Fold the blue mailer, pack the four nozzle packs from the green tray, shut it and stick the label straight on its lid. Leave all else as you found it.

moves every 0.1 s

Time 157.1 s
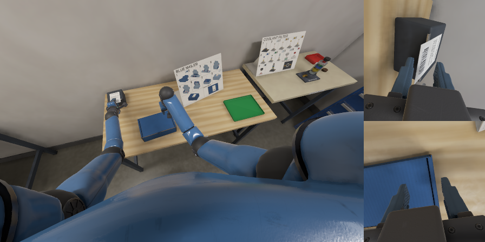C560 R478678366493598519594500535056e526642291 L372689397467541585486409538036e425640278 E490560

hold
hold
hold
L500499499
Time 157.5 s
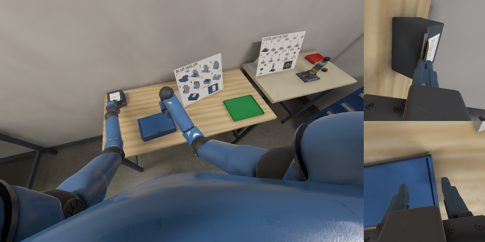C560 R478678366493598519594500535056e526642291 L372688397467540586486408537000e424640278 E490560

L502488496
L504466493498500499500
L513457487
L525462483499500500500
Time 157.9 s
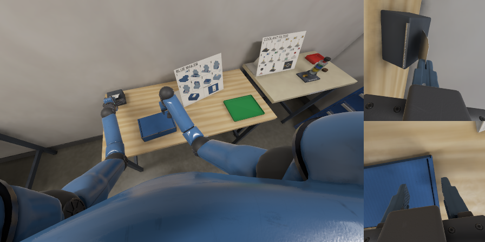C561 R478678366493598519594500535056e526642291 L376675393467542585485409539000e428644272 E490560

L536475479498500500500
L542485478
L545492477499501499500
L546496476
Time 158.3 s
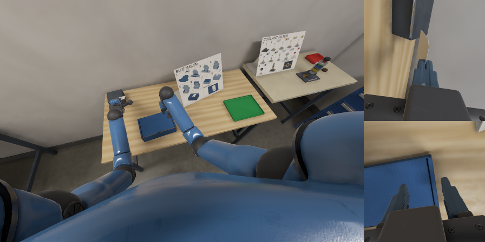C561 R478678366493598519594500535056e526642291 L395668383468544584485410541000e437651260 E490560

L546497475
L546498474
L546499473
L546501474
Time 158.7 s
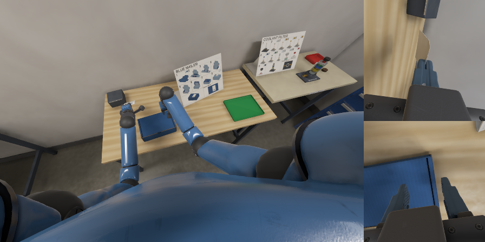C560 R478678366493598519594500535056e526642291 L415668371468544584485410541000e444655246 E490560

L546502474500501500500
L545503473
L545504473501501500500
L545506472
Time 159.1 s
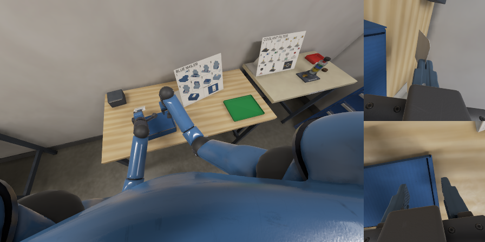C561 R478678366493598519594500535056e526642291 L432669360468544584485410541000e447656232 E490560

L544506472501501500500
L544506472502501501500
L544507472
L543507473501501500500
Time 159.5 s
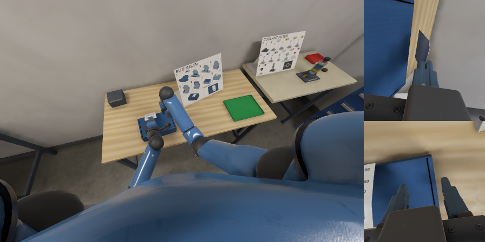C560 R478678366493598519594500535056e526642291 L454671346468541585486409539000e443655223 E490560

L531505481
L513502493
L503501499500500500500
hold
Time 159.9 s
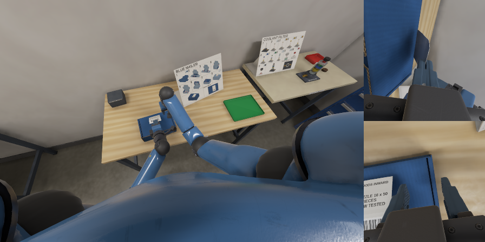C560 R478678366493598519594500535056e526642291 L459672343468540586486409538000e441655222 E490560

hold
R478501493495500498484 L501512498501500501500
R457502487490500496500 L502523496503500501500
R450504486489501496500 L501524495504501501500
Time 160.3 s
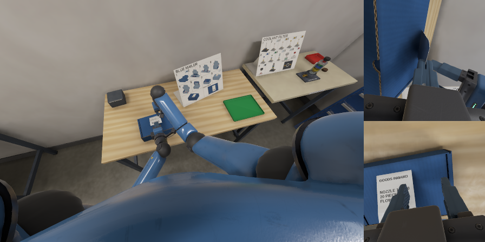C560 R465679362497599510594500535056e519638295 L460679342468538587487407535000e440655221 E490560

R454509486489501496500 L501522493
R468521490492500498500 L502520493502500500500
R484530495496500500500 L503517495502500500500
R495524498 L503510497501500501500
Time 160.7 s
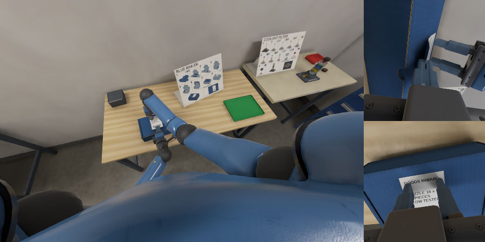C560 R454689358501600499594500534040e509628300 L461687339468535588488406532000e439654220 E490560

R500513499 L502503499
R500505500
R501505500
R501505500500500500500
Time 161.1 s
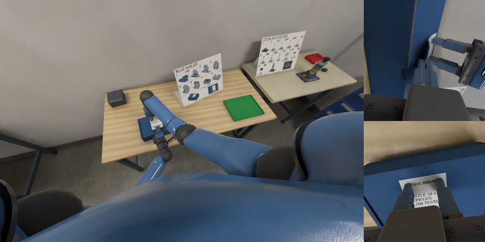C560 R453690359500600500594500534040e508627301 L460687340467534588488406532000e439654220 E490560

hold
L501499499500501500513
hold
L501499499
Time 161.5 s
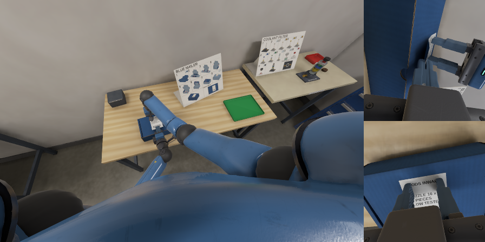C560 R453690359500600500594500534040e508628300 L460687340467534588489406532000e439654220 E490560

L501498499
L501497500
L500497501
R501504500 L499498501
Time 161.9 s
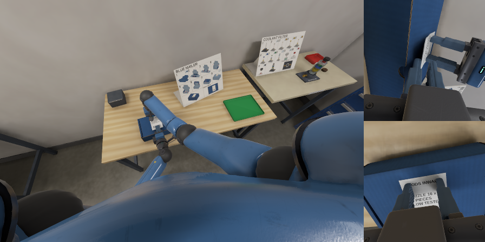C560 R453690359500600500594500534040e508628301 L461686340468534589489406532013e439654220 E490560

R501499500 L500499498
R502494497 L501499493499500500500
R507494483 L500497479497500499500
R511499469 L496494467496500498500
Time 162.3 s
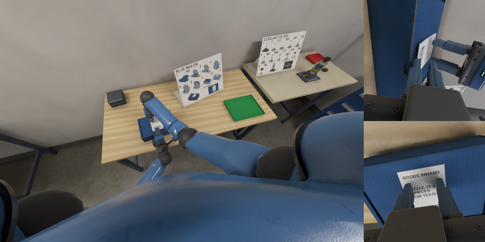C561 R456689353500600500594500534040e510631296 L461685332469537587488407535013e436653216 E490560

R509506476 L483491467496500499500
R503510491 L469489473497499499500
R500507500 L462490478497499499500
R500505501 L460491481497500499500
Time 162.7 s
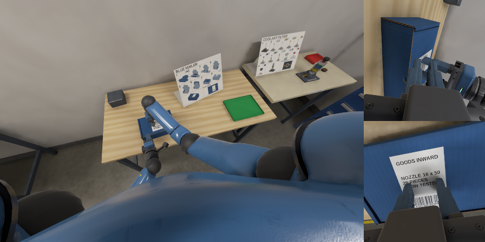C560 R457691350500600500594500534040e513636293 L447681321469542585486409540013e430649203 E490560

L460491482497500499500
L461491481497500499500
L464491481497500499500
L466491483
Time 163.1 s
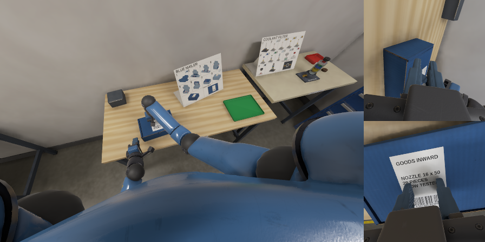C560 R457691350500600500594500534040e513636293 L432677313470546583484411544013e441642186 E490560

L476494490499500500500
L490498497
R500500500
R500494500
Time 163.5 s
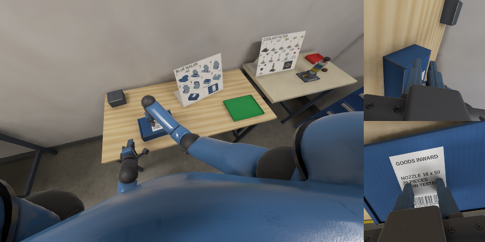C560 R457690350500600500594500534040e513636293 L426675310470547583484412544013e451640182 E490560

R504493488
R511496471
R511504473
R505510488
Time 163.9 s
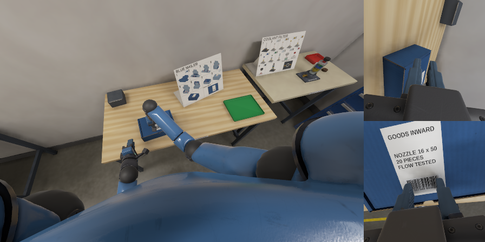C560 R460690341500600500594500534040e517641287 L426675310470547583484412544013e451640183 E490560

R500510498
R499505501
hold
L499500501
hold
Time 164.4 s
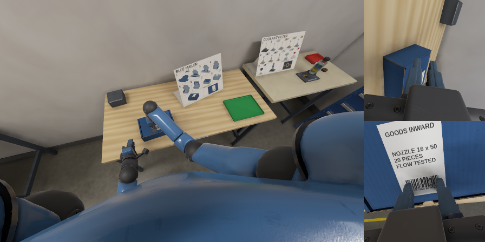C560 R460691341500600500594500534040e517642286 L426675310470547583484412544013e451640183 E490560

hold
hold
hold
R499505501
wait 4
L499501502
hold
hold
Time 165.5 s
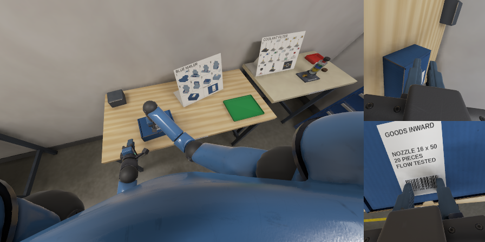C560 R460691341500600500594500534040e517642286 L426675311470547583484412544013e451640183 E490560

R503486502506500502500 L499500501500500500527
R508469503513500504500
R522469505514500505500
R537478508512500505500
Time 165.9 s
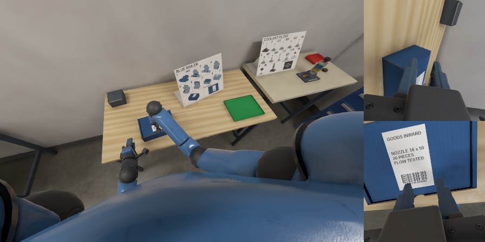C561 R465681341495599515594500534040e524646280 L426675310470547583484412544026e452640182 E490560

R545485509510500504500
R547489511509500503500
R547491512509500502500
R545491511509500502500 L499501501
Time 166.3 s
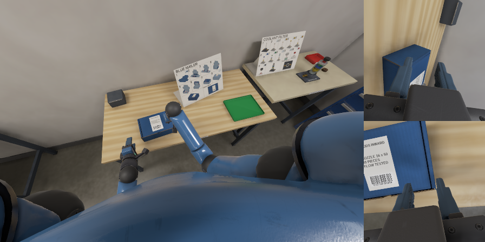C561 R488675347489594531594500535040e537652272 L426675310470547583484412544040e451640182 E490560

R545491510509500503500
R543491509508501503500
R526494505505501501500
R508498502
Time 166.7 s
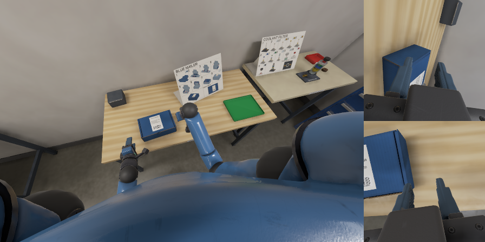C560 R502672350485591540594500534040e545654265 L426675311470547583484412544040e451640183 E490560

hold
hold
hold
hold
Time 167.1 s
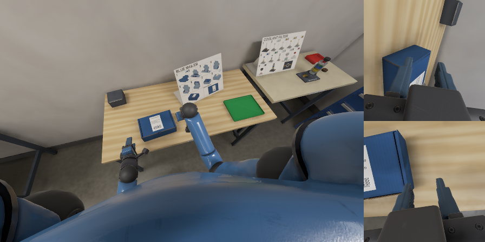C561 R502672350486591540594500534040e546654265 L426675310470547583484412544040e452640182 E490560

R501500499 L501499499
L502499498
hold
R500499500
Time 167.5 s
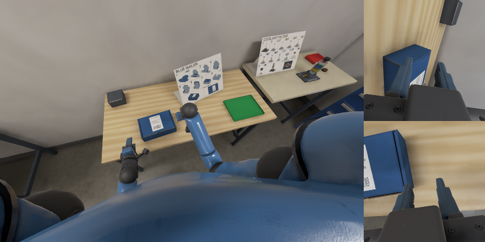C560 R502672350486591540594500534040e546654265 L426675310470547583484412544040e451640182 E490560

hold
hold
hold
hold
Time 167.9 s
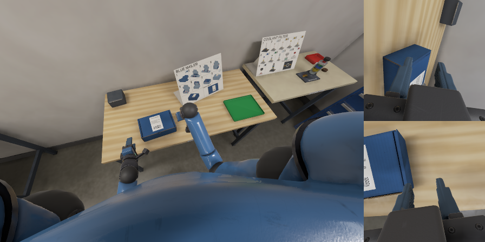C560 R502672350486591540594500534040e545654265 L426675310470547583484412544040e451640182 E490560

hold
hold
hold
hold
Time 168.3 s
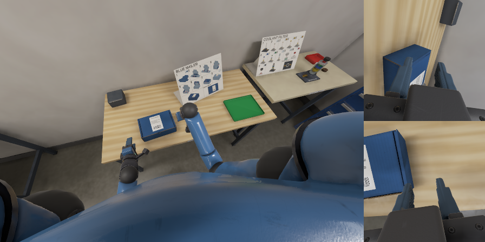C560 R502672350486591540594500534040e546654265 L426675310470547583484412544040e451640182 E490560

done
